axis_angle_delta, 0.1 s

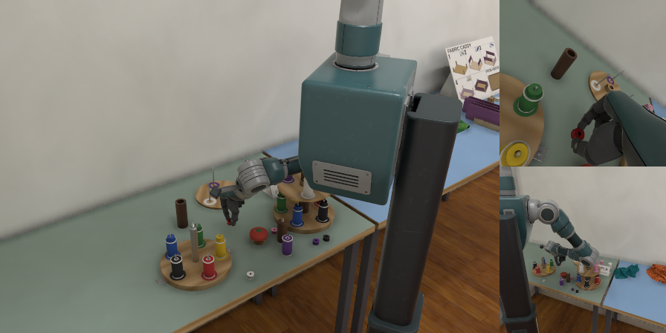R 400 -181 82, 0 1 -100, 82 -57 0, 5, tips 15 33 124, 16 62 125, 7 44 65, -10 41 57, -21 41 52. Base. Camera -110 793 885, 36 -79 -50, -91 -41 -1

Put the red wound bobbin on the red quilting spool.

position: -2.2 4.0 3.3; rotation: -0.01 0.07 1.00 7.5; gripper: 0.0; thumb: 0.1 1.0 -0.3; index: 0.2 -1.0 -0.4; middle: 0.0 0.0 -0.2; ring: 0.0 0.0 -0.1; little: 0.0 0.0 -0.1
base: 0.0 0.0 0.0
